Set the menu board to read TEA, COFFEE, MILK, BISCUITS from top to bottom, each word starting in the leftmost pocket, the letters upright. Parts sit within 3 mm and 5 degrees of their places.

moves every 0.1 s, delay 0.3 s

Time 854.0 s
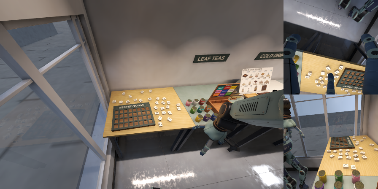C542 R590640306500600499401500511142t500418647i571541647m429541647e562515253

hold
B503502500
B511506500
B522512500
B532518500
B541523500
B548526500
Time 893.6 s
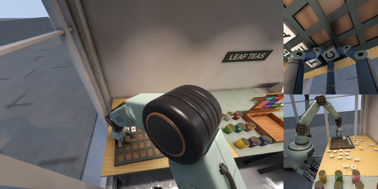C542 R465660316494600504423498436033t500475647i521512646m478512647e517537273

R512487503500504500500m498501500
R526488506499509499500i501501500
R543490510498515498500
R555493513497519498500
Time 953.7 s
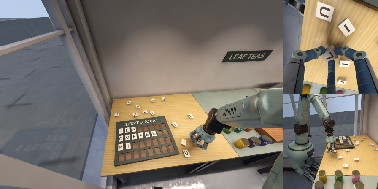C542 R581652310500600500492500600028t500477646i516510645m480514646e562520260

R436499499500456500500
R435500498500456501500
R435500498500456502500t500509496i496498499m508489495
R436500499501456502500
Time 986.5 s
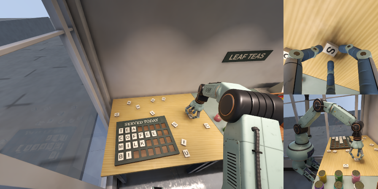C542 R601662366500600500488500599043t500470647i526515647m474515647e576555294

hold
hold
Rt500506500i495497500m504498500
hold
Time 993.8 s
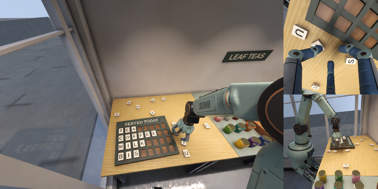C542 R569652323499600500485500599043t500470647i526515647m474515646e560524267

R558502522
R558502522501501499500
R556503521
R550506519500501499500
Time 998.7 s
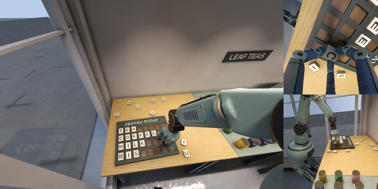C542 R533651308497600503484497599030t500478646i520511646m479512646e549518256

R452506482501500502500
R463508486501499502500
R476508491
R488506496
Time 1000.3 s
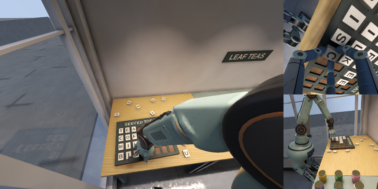C542 R503658296494600504482495598030t500478646i520511646m479512646e538521260

R500503499i488496495m509495496
R500503500
hold
hold
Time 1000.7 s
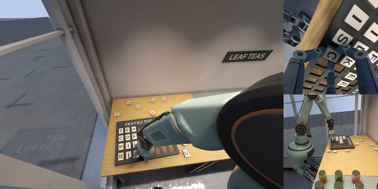C542 R503659296494600504482495598030t500478646i521511646m480512645e537522261

R501499500
R501496500
R500493500
R500492500
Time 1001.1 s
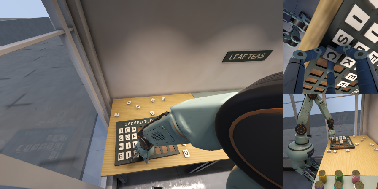C542 R503659296494600504482495598030t500478646i521511646m480512645e537521261

R500495500
hold
hold
R500502500498501504500
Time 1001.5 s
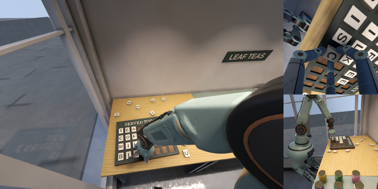C542 R503657296495600504482495598030t500479646i520512646m479512645e538520259

R500505500497501508500
R500505501499501506500
R501504500
R501503499
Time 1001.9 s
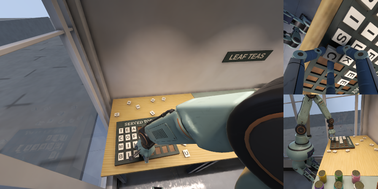C542 R503658296489599502483497598030t500479646i520512646m479512645e539521260

R502502499
R501502500499500498500
R499503501498500496500t500506497m511497496
R499503501498500497500
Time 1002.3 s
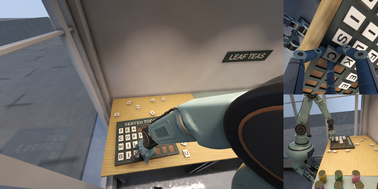C542 R504659295487599502484496599030t500479646i520512646m479512645e539521261

R499501500
hold
hold
R500501500500499500500t500504499i491496497m508498498
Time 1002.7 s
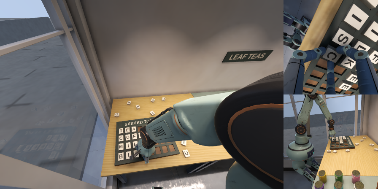C542 R504660296491600500484499599030t500479645i520512646m479512645e538522262

Rt500501499i497499499m503499499
R500500500500499500500t500499500i501500500m499501500
R500499500t500497500i502502500m497502500
R500494500t500496500i503502500m497502500
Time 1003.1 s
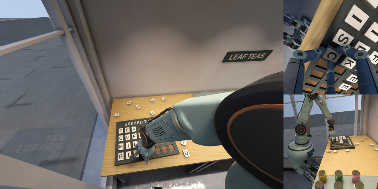C542 R504660296491600500483499599031t500478646i521512646m479512645e538522262

R502488500500501500500t500497500
R511486500500505499500t500497500
R522488500499510497500t500497501i501501500m499500501
R537490500499517495500m499500501
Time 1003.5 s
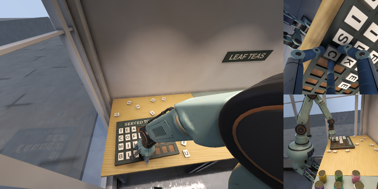C542 R504658296491600500482499598037t500475646i524513647m477514645e538522261

R548492501499523494500
R554494501499526495500t500499500
R556497501500527496500m499501500
R555500501500526498500
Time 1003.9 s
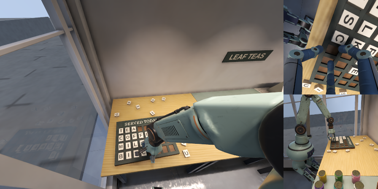C542 R519652296497600500507500600041t500472647i525514647m475514646e546517254

R555501501500526499500
R555501501500526499500
R554503501500525499500
R550507501500523499500
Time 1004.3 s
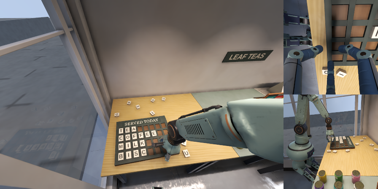C542 R543652296499600500545500589043t500471646i525515647m474515646e552516250

R540511501500518499500
R528512501500513499500
R517511500500508499500
R508507500
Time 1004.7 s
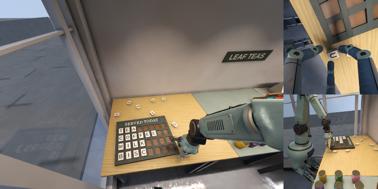C542 R563655297499600500572501569043t500471646i525515647m474515646e557517253

R502502500500501499500
hold
hold
R500508500
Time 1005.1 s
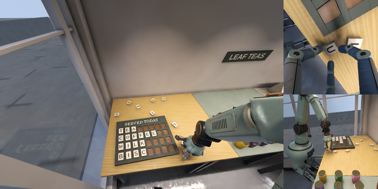C542 R568658297500600500577500564043t500471646i525515647m474515646e558518256

R500516500
R500515500
R500510500
R500505500
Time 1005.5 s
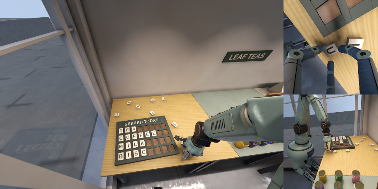C542 R568661297500600500577500564043t500471646i525515647m474515646e559520259

hold
hold
hold
Rt500505500i496497500m504498500
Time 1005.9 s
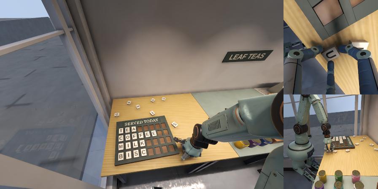C542 R568664297500600500577500564043t500471646i525515647m474515646e560521262

hold
Rt500505500i496497500m504498500
Rt500505500i495498500m504498500
Rt500501500i498499500m501499500
Rt500503499i494497498m505497498
Rt500507497i490494495m509494496
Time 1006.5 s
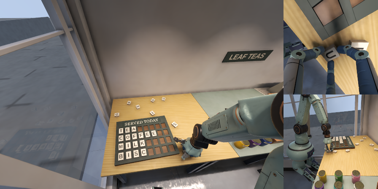C542 R568664297500600500577500564034t500476647i521512647m477513647e559521262

Rm510494496
R500494500t500507497
R500483500t500507497
R495476500m509494496
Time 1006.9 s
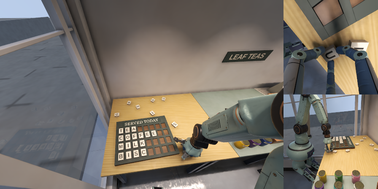C542 R568664297500600500577500564031t500477646i519511646m479513646e560521262

R484475500
R469480501t500508497
R454485502
R446490503
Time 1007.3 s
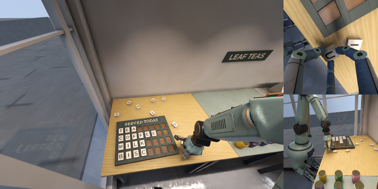C542 R565655297500600500577500564030t500477646i519511646m479513646e557517253

R443495503500500502500
R443500503501501503500
R442502502502501504500
R447504502502500505500
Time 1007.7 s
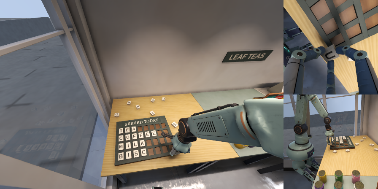C542 R543650298501600500577499564030t500477646i519511646m479513646e552515249

R454507502501500504500
R465509502501500503500
R477509501501500503500
R488506500
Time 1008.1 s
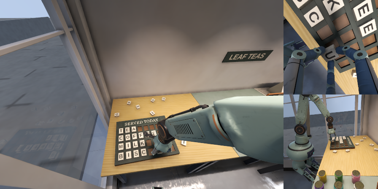C542 R521652299496600503577501563030t500477646i519511646m479513646e546517253

R495502500m509493496
hold
R500500500500500501500
hold
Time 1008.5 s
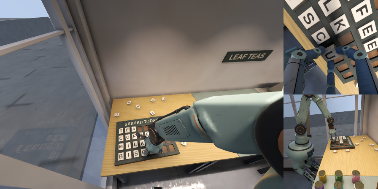C542 R514654299494600503577502563030t500477646i519511646m479512646e544519256

hold
R500506501499500500500
R500512501498500500500
R500511501
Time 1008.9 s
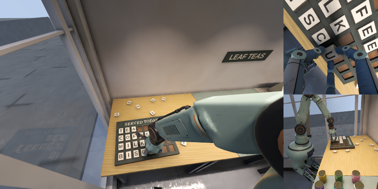C542 R514654299493600503577503563030t500477646i519511646m479512646e544519256

R501507500
R502504499
R502503499i493494497m509492496
R501502499
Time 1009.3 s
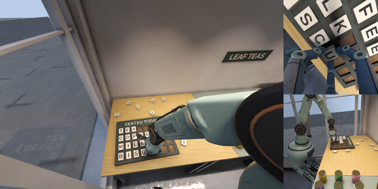C542 R514658299493600502577504563030t500477646i519511646m479512646e542521260

R500502500
hold
hold
hold
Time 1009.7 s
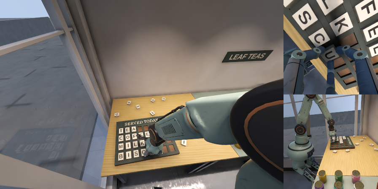C542 R514659299493600502577504563030t500477646i519510646m479512646e542521261

R500500500500499500500t500504498i496498498m504496498
R500500500500498500500t500500499i499500500m501500500
Rt500498500i502501500m498501500
R500498500t500496500i504502500m496502500
R500493500
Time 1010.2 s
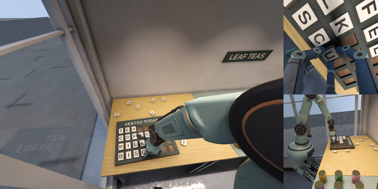C542 R514660299493600502577504564032t500475646i520511646m478512646e542521261

R502488500
R511487502500497499500t500499500i503502500m500501500
R523489506500494497500t500499500m500501500
R539491510499490495500
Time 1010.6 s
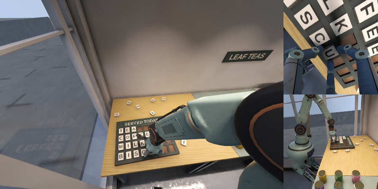C542 R515657299493600502576504564039t500472646i523512646m475514646e543520260

R551492513499487495500
R556495514499486496500
R558498515500485498500
R557500515500485499500i500501500
